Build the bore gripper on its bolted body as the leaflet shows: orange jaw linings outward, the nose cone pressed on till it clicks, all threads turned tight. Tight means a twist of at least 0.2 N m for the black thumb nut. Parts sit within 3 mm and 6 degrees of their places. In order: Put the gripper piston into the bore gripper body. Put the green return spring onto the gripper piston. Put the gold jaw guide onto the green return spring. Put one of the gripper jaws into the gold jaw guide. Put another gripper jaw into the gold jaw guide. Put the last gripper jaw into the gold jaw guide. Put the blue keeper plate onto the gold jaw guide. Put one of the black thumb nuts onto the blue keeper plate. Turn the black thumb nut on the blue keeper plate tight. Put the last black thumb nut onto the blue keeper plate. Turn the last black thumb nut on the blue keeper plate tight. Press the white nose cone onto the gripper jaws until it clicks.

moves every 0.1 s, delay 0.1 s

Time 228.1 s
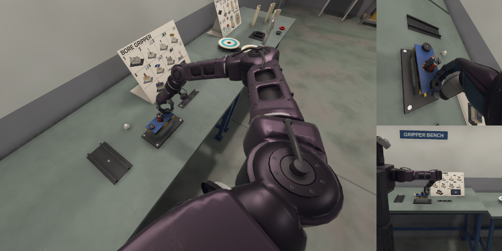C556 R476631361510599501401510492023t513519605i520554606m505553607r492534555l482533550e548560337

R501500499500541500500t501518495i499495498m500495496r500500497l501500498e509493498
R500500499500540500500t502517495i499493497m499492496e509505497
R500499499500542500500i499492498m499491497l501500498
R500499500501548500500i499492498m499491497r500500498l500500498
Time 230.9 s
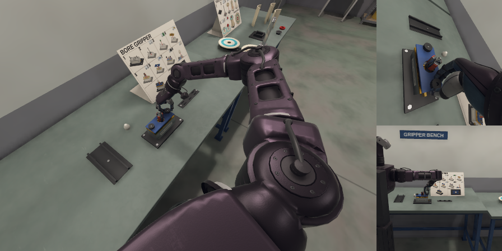C556 R476630361511599501401511487023t512520605i520555606m506556605r492533555l482533550e547559337

R500500499500541500500t501508498i500497499e509491498
R500500499500540501500t502515497i499495499m499496498r500501498l501500498e510501497
R501500500500541501500t502519496i498492498m499493497r500500497
R500499500500546500500t503517496
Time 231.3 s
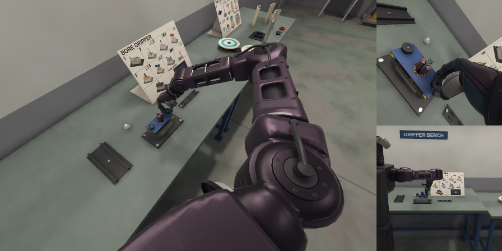C556 R476631361510599495411511543020t512522604i520554605m505555605r492534554l482533549e551557336

R500499500500552500500t502515496i499491497r500500498l500500498
R500500501501556500500m500492497r500500498
R500500501501557500500r500500498l500500498
R500499500500558500500e467501506
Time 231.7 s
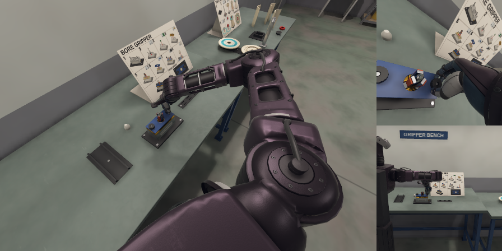C556 R476631361504599490464511593019t512522605i521554605m505555605r492533551l482533546e548561337

R501500499500556500500m500493497r499500498l500501498e460487507
R501499499501540499500e468485505
R500499499501517499500
Rt504516496r500501499l500501498
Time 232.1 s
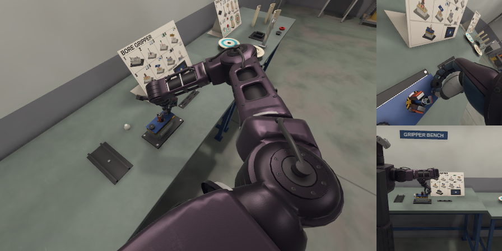C556 R477631361497599491528510595019t511522605i521553605m505555605r492533549l482534544e535559339

hold
Rt503514496i498494498m500494497
R500499499500503500500t501506499i499497499m500498499l500500501e497495501
R500499499500505500500t499500500i500501500m500501500r500499501e493491501
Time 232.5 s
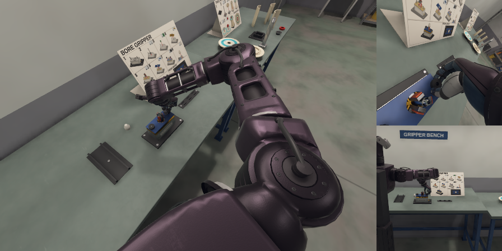C556 R476631361497599490530510595020t512522605i521554605m506555605r492534548l482535543e534559339

R499499500500487500500t499497500i501503500m500503500e500483501
R499500500500462500500t500496500i500504500m500505500
R500499498500447500500i500504500m500504500
R500499498500443500500m500502500
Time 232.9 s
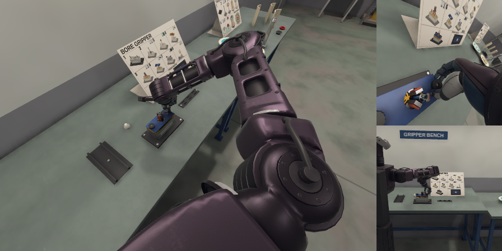C556 R476630362500599490499510599027t511518605i521557605m506559605r492533549l482535544e536552339

R499499498500443500500i500502500r500500501l500500501
R498499497500444500500t501500500r500500503l501498503
R498499497500450500500t501501500i499501500
R499499498500459500500l500499502
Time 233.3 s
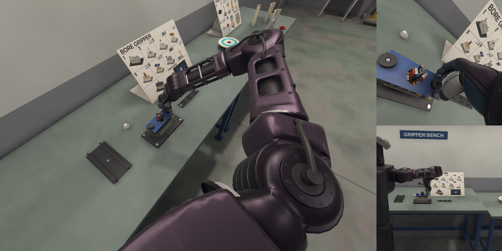C556 R476630361508599493427511568030t512517605i521560605m506560605r492533551l482534546e546550338

R499499499500465501500r500500502l500500501
R499499500500467501500l500500501e502506500
R499499500501466500500r500500502l500500501
R500500498500465500500l500500501
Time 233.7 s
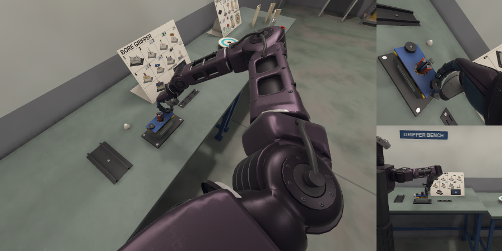C556 R476631361511599497403511523029t512518605i520560605m506560605r492533553l482533548e547550337

R499499497500465501500t500506500i500495500m500496500r500501502l500500502e502532498
R499499497500474501500
R501500498500487500500t500502499i500495500m500496500
R499500499500510500500t500500499i500495500m500495500
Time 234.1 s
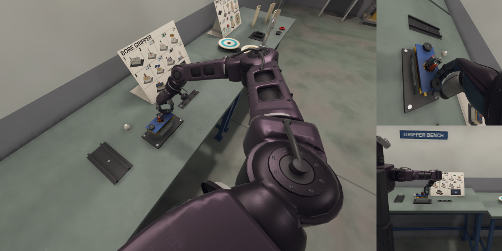C556 R476631361510599502402510482023t513521605i520556605m506556605r492534555l482533550e547560337

R499500500501531499500i500501500
R500499500501541500500i500501500m500495500
R501499499500540500500t501505499i499497499m500499499e509495498
R500500498499539501500t502511498i499493499m499496498r500500498l501500499e509507497
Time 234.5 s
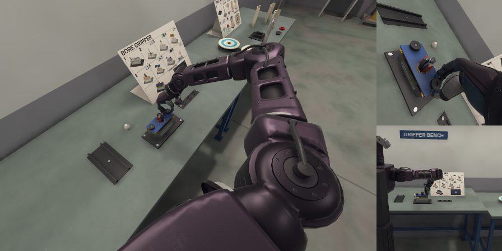C556 R476632361511599498403511524023t512519604i520556605m506554606r492534556l482533550e550557337

R500500499500543500500t502516496i499491497m499493496l501500498
R501499500501549500500i499492498m499492497r500500497
R500499500501554500500i499492498m500492497l500500498
R500499500500556500500r500500498l500500498e480509504
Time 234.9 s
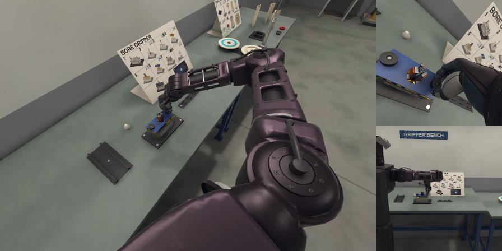C556 R476631361507599492438511578020t512522604i520554605m505554605r492534553l482533548e551560336

R501499499500558500500r500500498e471503506
R501499499500557500500r500500498l501501498e463492507
R500499499500551500500t502509498i499495498m500496498r500500499l500500499e462485506
R500499499501533499500t500501500i500499500m500499500r500500501l500500501e470483504
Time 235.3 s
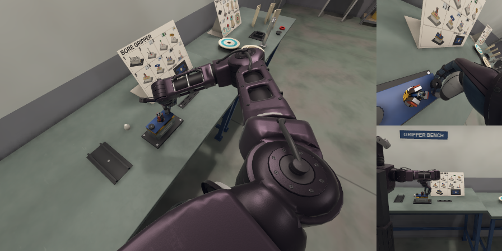C556 R476631361497599489514511598020t511521604i521553605m505554605r492534551l483534545e540561338

R500499499501508499500t500498500i500502500m500502500e486483502
R499499499500476499500t501497500i500504500m500504500e506481501
R499499499499453499500t501497500i500504500
R499499498499444499500
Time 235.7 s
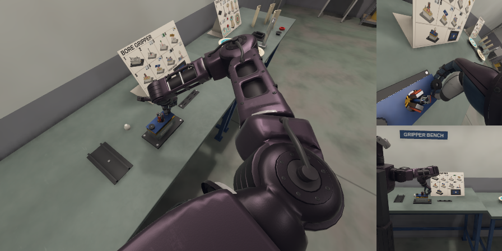C556 R476631362499599490508510599026t511518604i521556605m505557605r492534552l482533547e534553339

R499498498500443500500t501500500i500504500m500502500r500500501
R499500497500442500500t501501500m500502500r500500502l500500501
R499500497500445500500l500499502
R499499498500455501500i499500500r500500502
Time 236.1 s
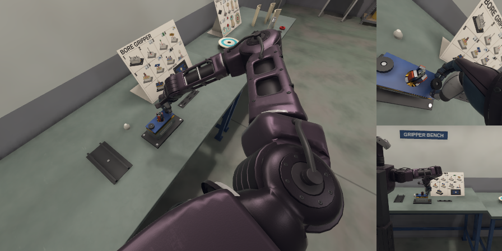C556 R476631361508599492433511573030t512518604i521560605m506560605r492534553l482533547e545551338

R499498499500464501500
R499498500500467501500r500500501l500500501e500499500
R498499499500466500500
R499500498500465500500l500500501
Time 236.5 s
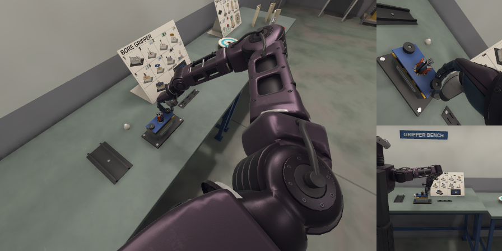C556 R476631361510599497405511528029t512518604i520560605m506560605r492534555l482532549e546549338

R499500497500464500500t500501500i500499500m500499500e506534497
R500499498500470501500t500505500i500495500m500495500
R501499499500481501500t501500500i500495500
R499499499500501500500t500499500i500495500m500495500
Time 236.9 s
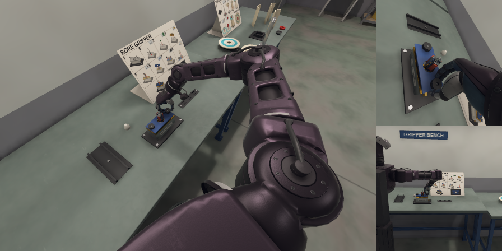C556 R476631361510599502402510483025t512520604i520557605m506557605r492534555l482532550e547559337

R499500499501524499500i500499500m500495500
R500500500501538499500m500495500
R501499499500541500500t500503500i500498500m500499500e509493498
R501499498500540501500t501509499i500495499m499497498r500500499l501501499e510503497
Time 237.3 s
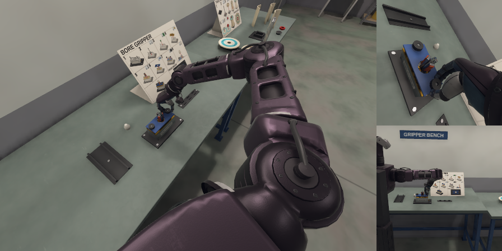C556 R476631361511599498402511518024t512518604i520555606m506554606r492534555l482532550e549557337

R501500499500541501500t501514497i499492498m499494497r500500497l501500498
R501500500500546500500t502514496i499492497m499492496l501500498
R500499500500552500500t502514496i498490497m500490496l500500498
R500499500501556500500r500500498l500500498
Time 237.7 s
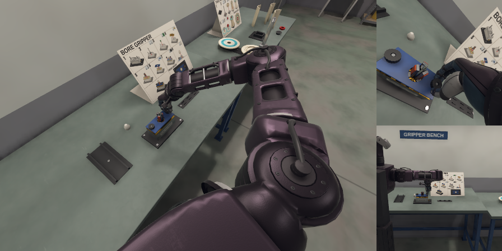C556 R476631361508599492432511572020t512522604i520554605m505554605r492534552l483533548e551559336

R501499500501557500500m500491497r500500498l500500498
R501499499500558500500r500500498e467499506
R501499498500555500500t501515496r500500498l500501498e459486507
R501499498501537499500e469485505
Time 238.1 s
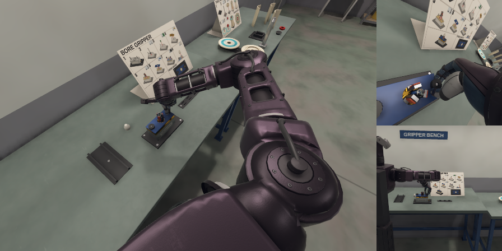C556 R476632361498599489507511599020t512521604i520553605m505553605r492534550l482533546e542563338

R500499498500515499500
Rt502513497i499493498m500493497r499501498l500501499
Rt502511498i499494498m500494498
R500499498500500500500t501510498m500495498
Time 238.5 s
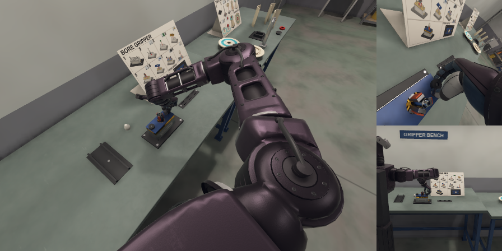C556 R476631361497599490529511595020t512521604i520553605m505553605r492534548l482534544e534559339

R500499498500504500500t500504499i500498499m500498499r500500501e498497500
Rt500499500i500501500m500501500l500499501e493490501
R499499499500485500500t500497500i500503500m500503500r501499501e503483501
R499499499500460500500t500496500i499504500m500504500
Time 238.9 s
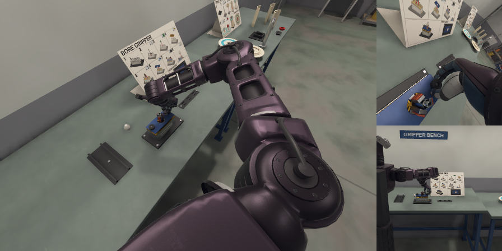C556 R476632361496599490531511595023t512519604i520554605m505555606r492534549l482534544e532557339

R499499499500446500500
R500499498500442500500t500499500i500504500m500503500r500500501e532494496
R499499498500442500500t501501500r499500503l501499502
R498500497500443500500t501502500
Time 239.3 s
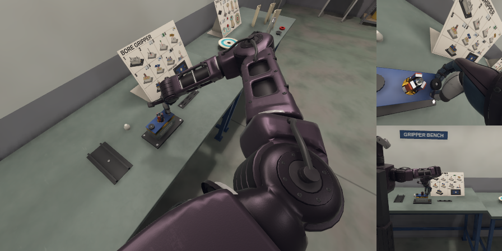C556 R476632361505599490456511589030t512517604i520559605m506559606r492533550l482534545e542553338

R498500498500452501500r500500502l500500504
R499498499500461501500r500500502
R500498499500466501500e499496500
R499499499501467501500r500500502l500500501e505509499
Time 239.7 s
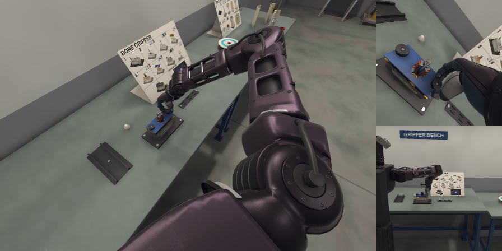C556 R476632361510599495410511543029t512518604i520560605m505560606r492533553l482533549e546549338

R499500499501466500500
R500500498500464500500r500500502l500500501
R499499497500466501500t500504500i500495500m500494499e502531498
R499499497500476501500
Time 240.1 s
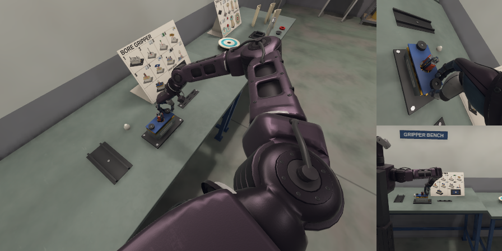C556 R476631361511599501401511496029t512518604i520560605m505560606r492533555l482533550e547554337

R501500498500492500500t501500500i500495500m500494500
R499499499500515499500t500499500i500495500m500495500
R500500500500533499500i500494500m500501500
R501500500500540500500t500507499i500498499m500498499
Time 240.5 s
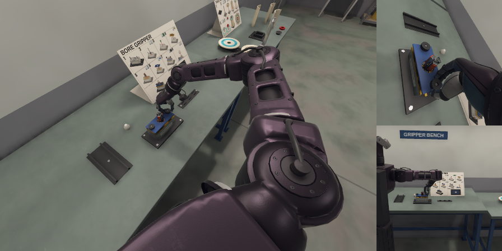C556 R476631361511599500401511497023t513518605i520554606m506554606r492533555l482533550e548559337

R501500499500541501500t501512498i499496498m499495498r500500498l501500498e508498498
R501499500500540500500t501516496i498494497m499492497
R500499500500544500500r500500497
R500499500501550500500i498491498m500491497l501500498
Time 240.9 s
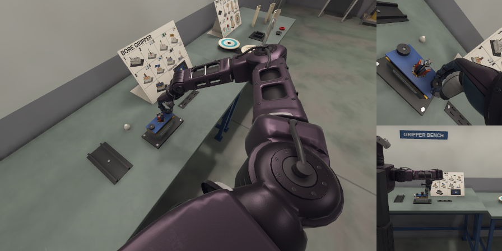C556 R476632361509599493416512553020t512522604i520554605m505555605r492533554l482533548e551558336

R500499501501554500500r500500498
R501499501501556500500r500500498l500500498
R501499500500558500500i499492497r500500498l500500498e469503506
R501500499500558500500e462491507
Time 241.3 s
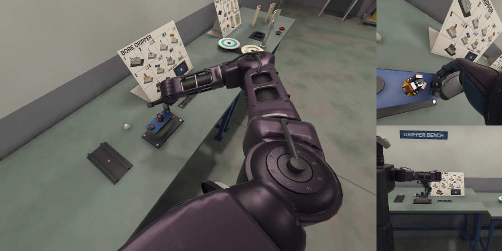C556 R476632361502599489478511597020t512521604i520553605m505554605r492533551l482533546e546562337

R501499499501548500500t501507499i499496499m500496499e463485506
R501499498501529499500t501500500i500501501m500501500r500500501l500500501e476487503
R500498498500501499500t501498500i500503501m500502500e490481502
R500499499500470500500t501496500i500504500m500504500e512483500
